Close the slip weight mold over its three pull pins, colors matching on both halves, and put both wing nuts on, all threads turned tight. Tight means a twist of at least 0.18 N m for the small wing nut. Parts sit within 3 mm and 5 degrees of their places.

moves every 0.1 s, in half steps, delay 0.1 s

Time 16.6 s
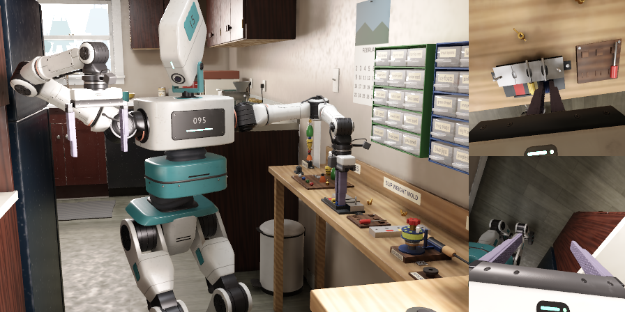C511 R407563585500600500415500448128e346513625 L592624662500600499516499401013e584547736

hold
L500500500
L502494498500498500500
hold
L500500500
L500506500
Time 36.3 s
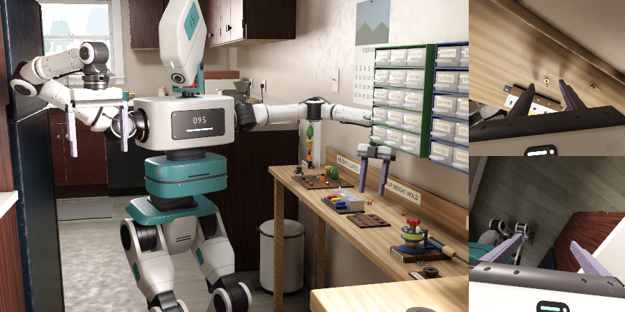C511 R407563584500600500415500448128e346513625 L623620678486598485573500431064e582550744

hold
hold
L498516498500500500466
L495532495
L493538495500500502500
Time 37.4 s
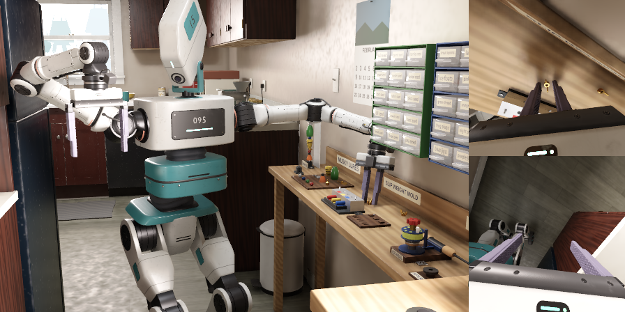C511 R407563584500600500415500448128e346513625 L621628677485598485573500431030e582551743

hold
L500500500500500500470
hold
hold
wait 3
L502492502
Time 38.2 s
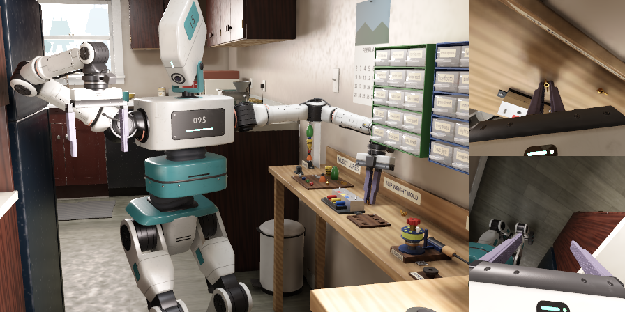C511 R407563584500600500415500448128e346513625 L621628677485598485573500431013e582551743

L503476505
L495458509
L475446519
L448444529
L422450538
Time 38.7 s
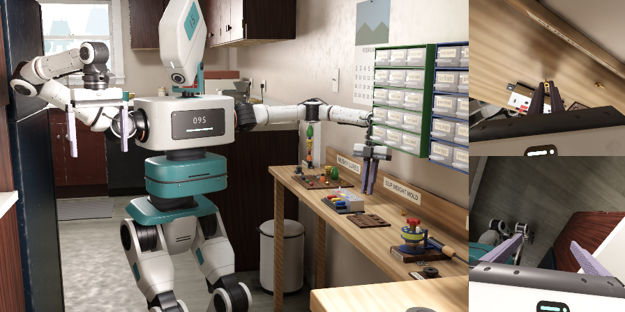C511 R407563584500600500415500448128e346513625 L618618680486598485573500431013e580551747

L412460540500502500500
L414468537e463540551
L434486527e471532536
L464512515e483520518
L485522506
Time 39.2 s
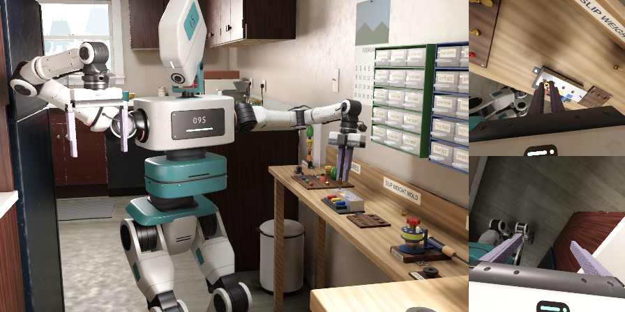C511 R407563584500600500415500448128e346513625 L597611689486598485572499431013e570562763

L496512501
hold
L500500500
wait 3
L500502500
L500504500
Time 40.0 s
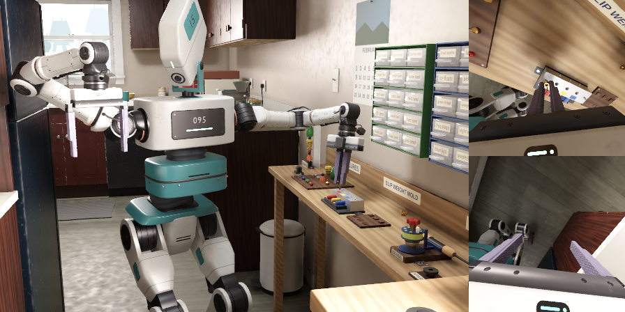C511 R407563584500600500415500448128e346513625 L597613690486598485572500431013e570562764

hold
L500502500
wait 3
L498502500
L496506499
L498508500
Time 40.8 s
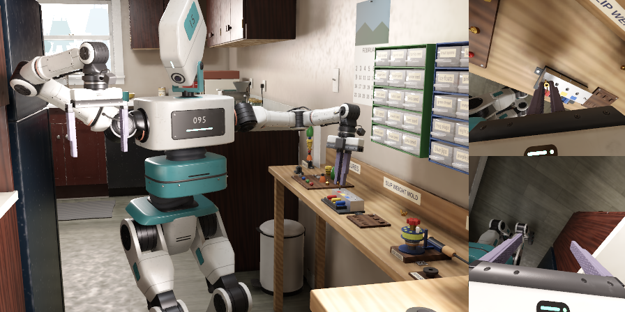C511 R407563584500600500415500448128e346513625 L597614690486598485572500431013e569562764

L500508500
L500508500
L500510500
L500508500
L498506502500502500500
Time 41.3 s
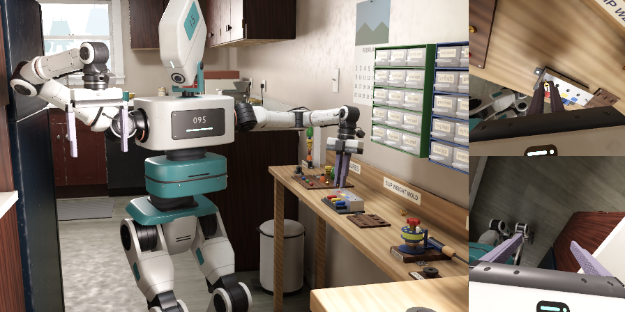C511 R407563584500600500415500448128e346513625 L597616689486598485572499431013e569562764

L498506502500516500500
L498506502500532500500
L498506502502548500500
L498506502502556500500
L498506502500552500500
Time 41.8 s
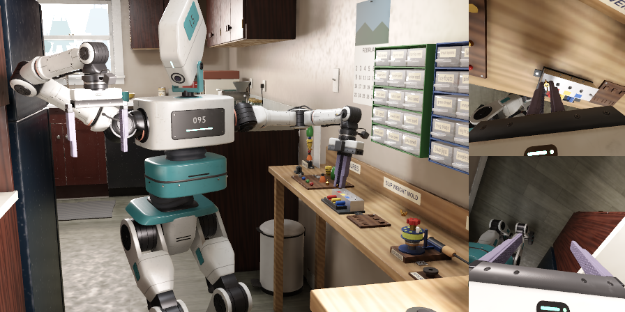C511 R407563584500600500415500448128e346513625 L597616690483598488555499417013e571560762

L498506502500542500500
L498506502500524500500
hold
hold
L498504500500500502531
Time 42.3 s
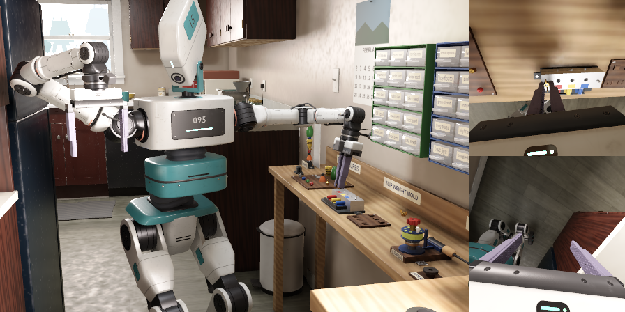C511 R407563584500600500415500448128e346513625 L596616690481598493528499404013e573558760

L500502500502500500500
L502502500506500489500
L504502501507500479500
L504502503508500475500
L500502502507500477500
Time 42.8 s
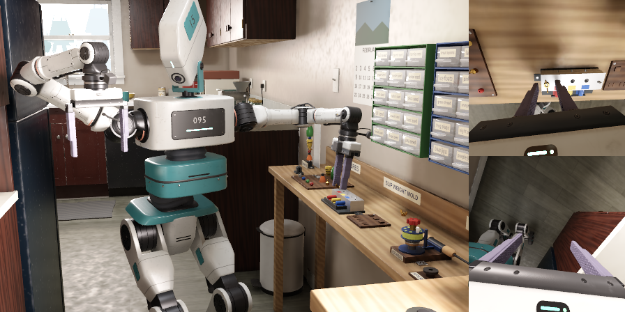C511 R407563584500600500415500448128e346513625 L597616690491600497528500404044e573558760

L481502505506500485500e493512507
L460500515e483524520
L461498535
L480500556
L523502554500494502500
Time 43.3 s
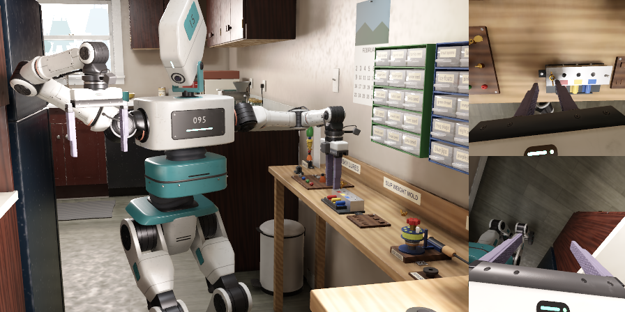C511 R407563584500600500415500448128e346513625 L591617695501600500528500404045e567564767

L560502534500486502500
L560500492502482500500
L531500454502482500500
L479498445500482498500
L438500455500482498500
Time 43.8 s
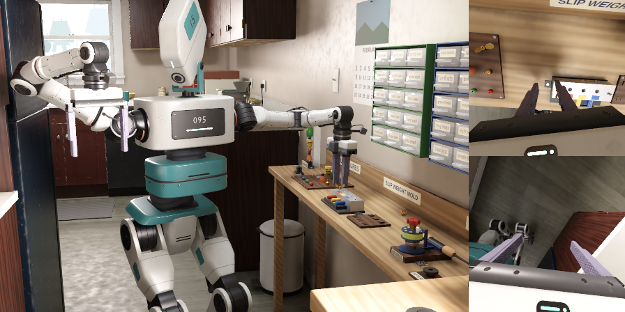C511 R407563584500600500415500448128e346513625 L599617695499600501541501409044e571560763

L430500494500484500500e488518513
L457498534498484502500
L509500554498490502500
L554500550
L563502509
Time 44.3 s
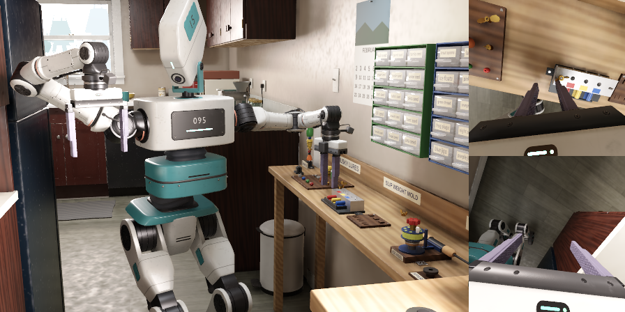C511 R407563584500600500415500448128e346513625 L590617698500600500551500414045e566565768

L539502463
L490500444
L446500450
L433500491e491512507
L457498534e467534532
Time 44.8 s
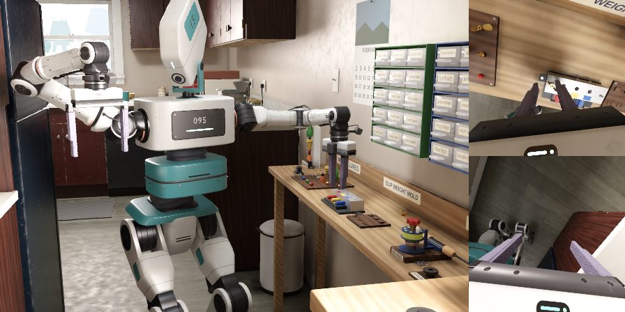C511 R407563584500600500415500448128e346513625 L592617692500600501552501414044e570561764

L508500556e465532534
L554500550e481514518
L563500509e514488488
L541500463e535474466
L490500444
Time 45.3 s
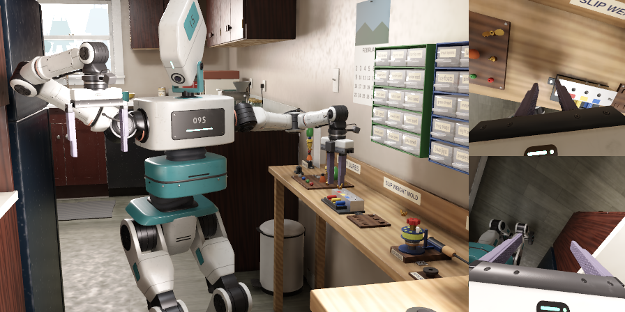C511 R407563585500600500415500448128e346513625 L598617699499600500552501414043e569563765

L444500450
L433500491
L459498535
L510500556
L554502550e482520516
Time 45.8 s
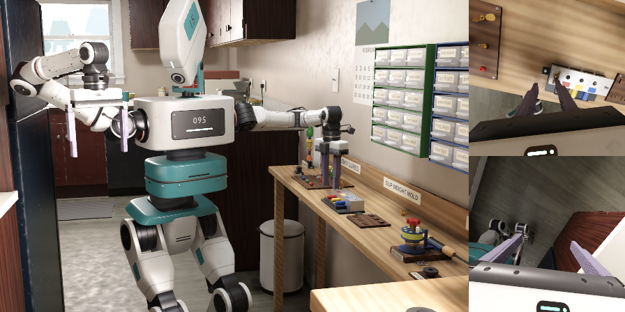C511 R407563584500600500415500448128e346513625 L589616696500600500552500414044e566564768

L563502509
L541500463
L488500444
L445500446
L446500464
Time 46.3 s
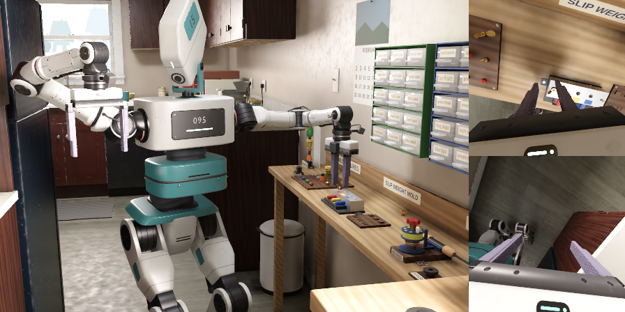C511 R407563584500600500415500448128e346513625 L596617693500600500552501415044e571560762

hold
hold
L500500500
hold
L497500504
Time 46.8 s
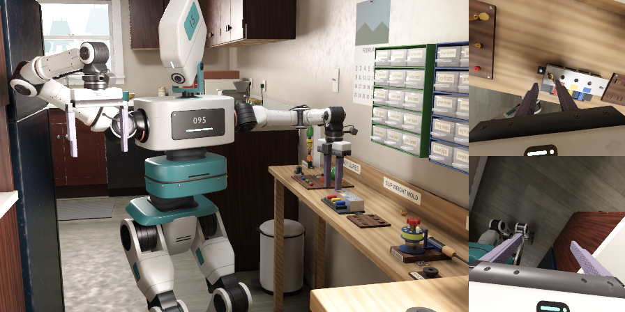C511 R407563584500600500415500448128e346513625 L591617690500600500552500414044e572560762

L495500507
L492500511
L492500513
L492500515
L492500517502498502500
